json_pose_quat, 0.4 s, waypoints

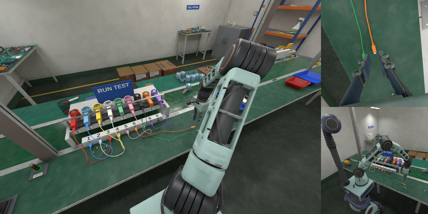R 400 -364 88, 1 1 -100, 100 -4 1, 24. Base. Camera -4 99 717, 67 -32 -67, -43 -90 0
{"arm": {"position": [0.400, -0.364, 0.088], "rotation": [0.001, -0.721, -0.693, -0.007], "gripper": 0.024}, "base": [0.000, 0.000, 0.000]}

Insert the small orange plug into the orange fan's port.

{"arm": {"position": [0.397, -0.371, 0.081], "rotation": [-0.001, -0.733, -0.680, -0.003]}}
